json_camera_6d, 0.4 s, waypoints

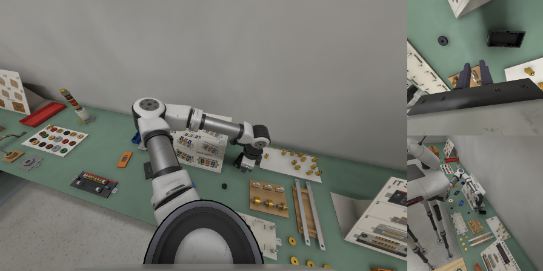R 191 152 636, 0 66 75, 42 -68 60, 21. Base. Head 0 49. Camera 677, 0 -66 -75
{"arm": {"position": [0.191, 0.152, 0.636], "rotation": [-0.907, -0.316, 0.278, 0.421, -0.681, 0.600], "gripper": 0.021}, "base": [0.000, 0.000, 0.000], "head": [0.000, 0.852]}

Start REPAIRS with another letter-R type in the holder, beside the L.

{"arm": {"position": [0.308, 0.128, 0.656], "rotation": [-0.580, -0.609, 0.540, 0.814, -0.440, 0.378], "gripper": 0.021}, "base": [0.000, 0.000, 0.000], "head": [-0.001, 0.851]}
